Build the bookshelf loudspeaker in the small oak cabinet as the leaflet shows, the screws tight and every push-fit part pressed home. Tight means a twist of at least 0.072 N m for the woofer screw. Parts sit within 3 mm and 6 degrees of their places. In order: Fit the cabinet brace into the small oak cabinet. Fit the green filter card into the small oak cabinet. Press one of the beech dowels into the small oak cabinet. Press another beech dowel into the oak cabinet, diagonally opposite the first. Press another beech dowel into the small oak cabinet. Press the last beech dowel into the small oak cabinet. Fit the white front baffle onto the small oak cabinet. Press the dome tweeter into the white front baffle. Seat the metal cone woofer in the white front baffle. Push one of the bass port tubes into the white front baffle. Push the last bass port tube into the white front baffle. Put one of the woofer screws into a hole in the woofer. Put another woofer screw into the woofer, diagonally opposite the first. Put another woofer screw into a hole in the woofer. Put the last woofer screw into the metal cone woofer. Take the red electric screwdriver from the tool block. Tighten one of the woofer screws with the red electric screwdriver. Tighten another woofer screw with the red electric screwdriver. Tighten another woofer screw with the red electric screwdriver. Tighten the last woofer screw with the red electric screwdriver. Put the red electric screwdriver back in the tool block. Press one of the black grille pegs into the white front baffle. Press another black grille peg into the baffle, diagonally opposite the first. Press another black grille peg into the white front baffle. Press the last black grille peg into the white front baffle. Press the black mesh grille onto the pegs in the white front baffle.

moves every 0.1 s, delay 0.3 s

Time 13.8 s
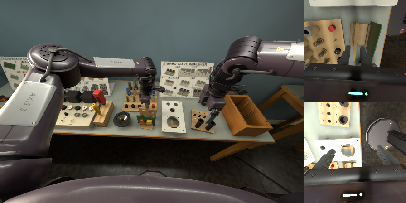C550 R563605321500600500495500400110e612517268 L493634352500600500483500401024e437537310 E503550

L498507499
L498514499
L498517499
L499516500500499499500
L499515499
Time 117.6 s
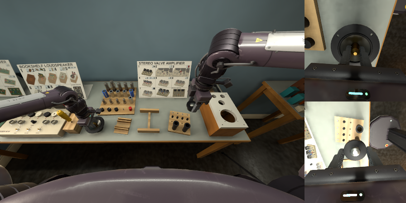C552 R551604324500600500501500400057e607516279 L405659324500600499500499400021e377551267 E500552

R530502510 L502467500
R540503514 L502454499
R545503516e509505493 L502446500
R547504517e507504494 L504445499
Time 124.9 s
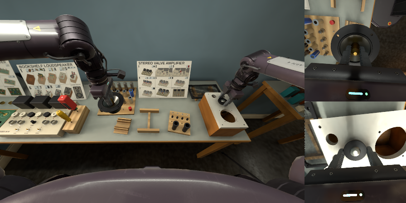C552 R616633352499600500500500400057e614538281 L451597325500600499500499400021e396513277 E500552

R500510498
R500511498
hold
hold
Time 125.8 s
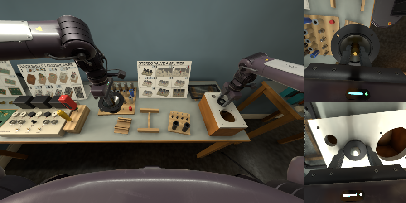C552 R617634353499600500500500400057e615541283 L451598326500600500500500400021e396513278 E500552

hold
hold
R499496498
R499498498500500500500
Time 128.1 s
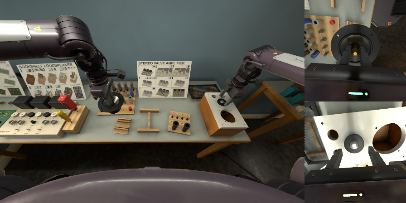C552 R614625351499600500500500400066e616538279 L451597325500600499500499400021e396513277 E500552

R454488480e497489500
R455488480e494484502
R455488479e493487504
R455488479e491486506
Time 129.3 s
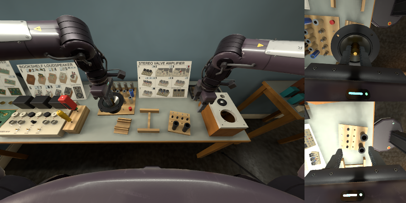C552 R556608327501600500499500400066e610521279 L451598325500600499500499400021e396513277 E500552

hold
R501499498
hold
hold
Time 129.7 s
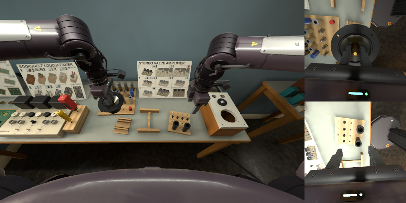C552 R551607324500600500500500400066e607518280 L451597325500600499500499400021e396513277 E500552

hold
hold
R501499499
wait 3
B501500497
B503501490
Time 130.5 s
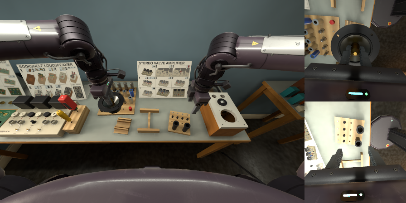C552 R551606325500600500500500400066e607518280 L451597325500600499500499400021e396513277 E500552

B507501479
B511502467
B514503456
B517503447
B520503439
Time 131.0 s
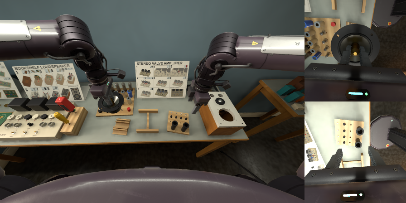C552 R551606325500600500500500400066e608518281 L451597325500600500500500400021e396513278 E500552

B522503432
B523503427
B524503425
B524503423
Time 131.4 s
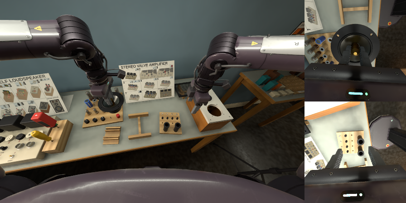C552 R551606325500600500500500400066e608518280 L451597325500600499500499400021e397513278 E500552

B524503423
B524503426
B522503430
B520503435
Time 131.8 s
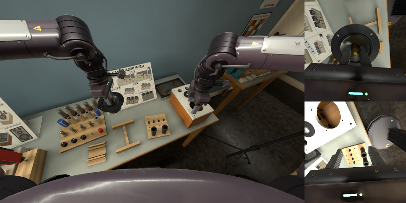C552 R551606325500600500500500400066e608518280 L451597325500600499500499400021e396513277 E500552

B518503442
B516503452
B512502461
B509502471
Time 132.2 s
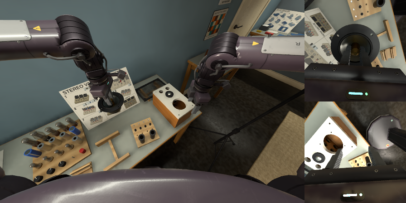C552 R551607324500600500500500400066e607518279 L451597325500600499500499400021e396513277 E500552

B506501482
hold
hold
hold
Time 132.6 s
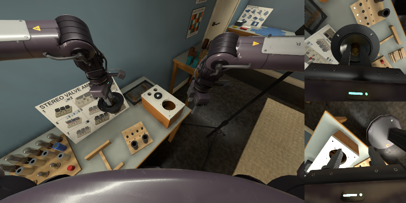C553 R551606324500600500500500400066e607518279 L451597325500600499500499400021e396513277 E500552

hold
hold
hold
hold
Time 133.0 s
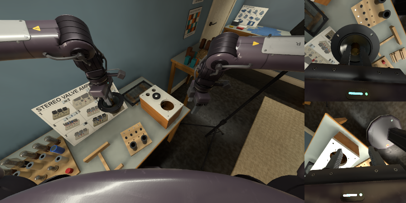C552 R551606324500600500500500400066e607518280 L451597325500600500500500400021e396513277 E500552

hold
hold
R509499498 L508498501500498500500
R519499498 L518500504500495500500
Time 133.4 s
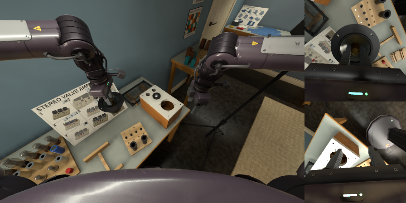C552 R551607325500600500500500400066e607518280 L451597325500600499500499400021e396513277 E500552

R532500498 L531503508500493500500
R541500498 L541504511501490500500
R545500498 L547505512500489500500
R542499497e516508480 L548506513500488500500e542501528
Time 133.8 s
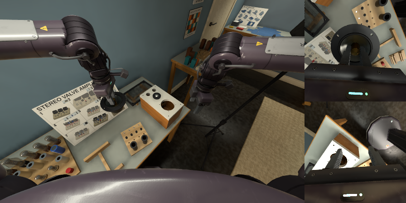C552 R555606325500600500500500400066e610519278 L455598326500600499503499400021e399513280 E500552

R532499497e511505485 L548506513500488500500e545503525
R520499498e505504492 L546506513501488500500e545506522
R509499498 L546506513501488499500e545509520
L545506513501488499500e547510517
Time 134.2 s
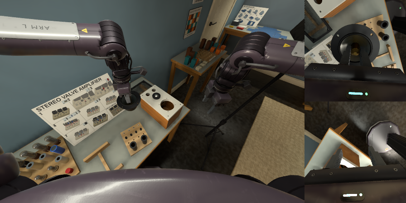C552 R573607324500600500500500400066e618524267 L473602332500600499520499402021e413513292 E500552

L546505513500488500500e549511513
L546506513500488500500e552512509
L547506514501488500500e555508503
L545507513501488500500e555510499
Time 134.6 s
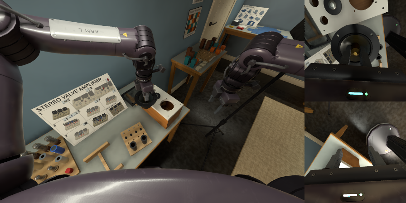C552 R578607324500600500500500400066e620525264 L497606339500600499540500408021e438518302 E500552

L540510511501489499500e550516498
L531516509501492499500
L516517506501495500500
L503514502
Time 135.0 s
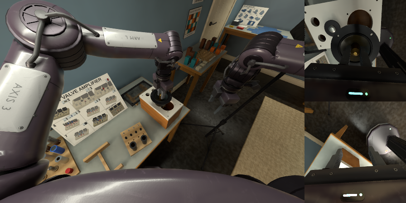C552 R578607324500600500500500400066e620525264 L516610345499600499554500416021e456521302 E500552

L496507500
hold
L498496498
hold
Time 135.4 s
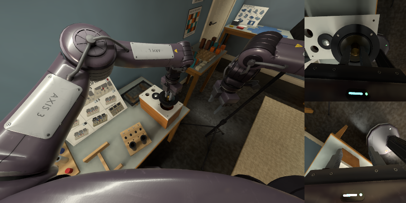C552 R578607324500600500500500400066e619525264 L525619348500600500561500421021e467529302 E500552

L499498498
L499504497
L499510497
L498514497
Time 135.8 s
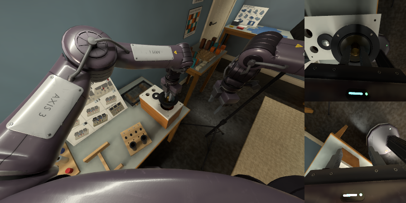C552 R578607324500600500500500400066e620525265 L525619348500600500561500421021e467529302 E500552

L498516498
L498516498
L499515498
L499512498500500499500
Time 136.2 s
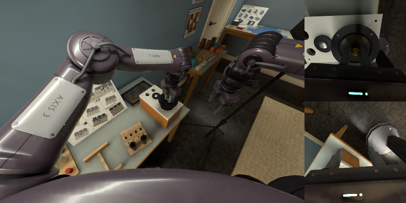C552 R578607324500600500500500400066e620525265 L525625348500600500561500421021e467533303 E500552

L498509498
L498505498
L498503498
L499500498
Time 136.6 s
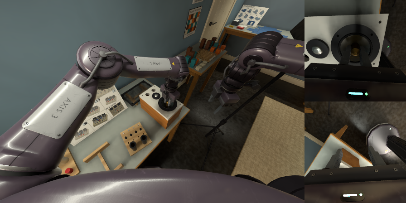C552 R578607324500600500500500400066e620525264 L525633348500600500561500421021e467538304 E500552

hold
hold
L499501498500500500511
hold
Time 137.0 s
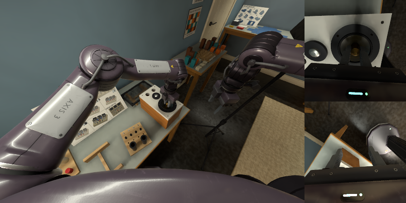C552 R578607324500600500500500400066e620525265 L525635348500600500561500421021e468539305 E500552

hold
hold
hold
hold
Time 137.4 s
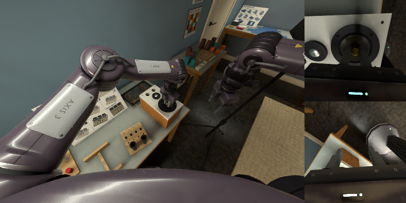C552 R578607324500600500500500400066e620525265 L525635348500600500561500421021e468539305 E500552

R497499498 L498498498
R491501496500499500500 L498491498
R482503494500497500497 L498483498
R471507491500494500500 L498474498e502484496
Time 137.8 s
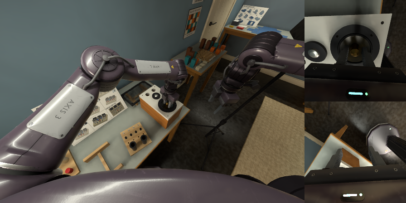C552 R578607324500600500500500400066e620525265 L525635348500600500561500421032e468539305 E500552

R462510489500493500500 L493469497
R455512486500492500500 L477472494
R453512486500492500500e480493525 L460479489
R452512486500492501500e477493526 L450486486
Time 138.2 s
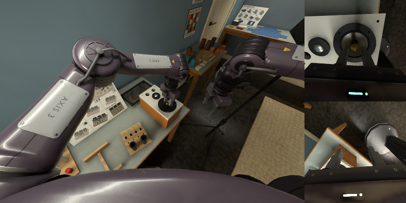C552 R566610321500600500507500400063e616523270 L524625348500600500561500421032e466532304 E500552

R452512486500491501497e474495527 L448489485
R453513486501491500500 L449491485
R454513485501492500500 L449491485
R454513485500492501500 L449491486e455491489
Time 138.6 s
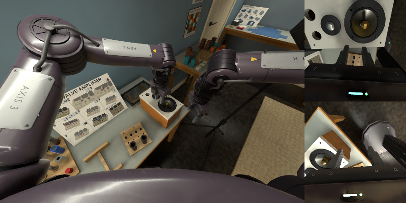C552 R549615316500600499518499402060e609521279 L508619344501600500561500421032e450525305 E500552

R453513486500491501497 L449491485e457490485
R454513486500491501500 L449491485e458492482
R454513486500492500500 L449491486
R454513486500492500500 L449491486
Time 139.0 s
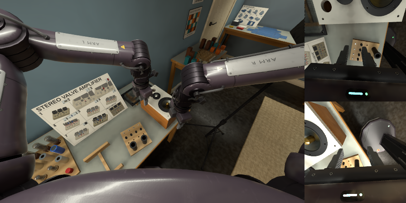C552 R529621310500600500531500405057e595520291 L486615338501600500561500421032e428521301 E500552

R453513486500491501500e452507516 L449491485
R454513486500491501500 L449491485
R457515486500492500497 L450491486e467501470
R466522489500494500500 L453491486e471502470
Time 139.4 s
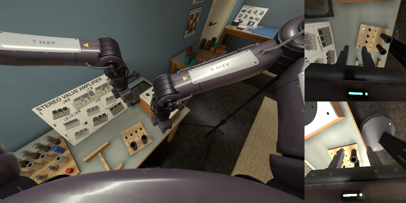C552 R508628304500600500543499410057e576523302 L464611332501600500561500421032e408518292 E500552

R476528492501495501500 L457492487
R489525496 L468494491
R498518498 L481495494
R502510499 L492497496
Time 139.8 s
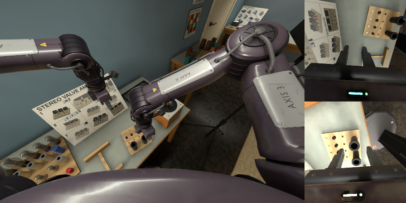C552 R491636299501600499553499415055e556528306 L442608326501600500561499421032e392519278 E500552

hold
R501499499
L500499499
R500500499
